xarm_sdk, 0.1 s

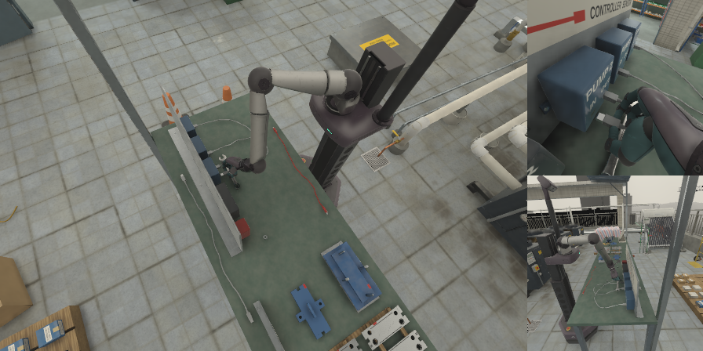R 592 -68 40, 43 1 -90, 6 -100 2, 4, tips 18 33 106, 19 60 108, 7 44 63, -10 42 56, -22 42 51. Base. Camera 763 498 1227, -25 -36 -90, -87 49 5
arm.set_servo_cartesian([592.1, -68.3, 40.4, 178.6, -25.6, 4.1])
arm.set_gripper_position(33)
arm.move_thumb(18.0, 33.3, 106.1)
arm.move_index(18.9, 59.5, 108.1)
arm.move_middle(6.7, 44.5, 63.0)
arm.move_ring(-10.0, 42.3, 56.0)
arm.move_little(-21.9, 42.3, 50.6)
base.move(0.0, 0.0, 0.0)

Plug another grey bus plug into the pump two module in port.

arm.set_servo_cartesian([593.5, -68.9, 40.7, 179.1, -25.5, 3.4])
arm.set_gripper_position(0)
arm.move_thumb(18.8, 41.3, 102.7)
arm.move_index(20.1, 50.9, 103.6)
arm.move_middle(6.7, 44.5, 62.9)
arm.move_ring(-10.2, 42.5, 55.9)
arm.move_little(-21.6, 42.3, 50.4)
base.move(-0.1, 0.0, 0.0)
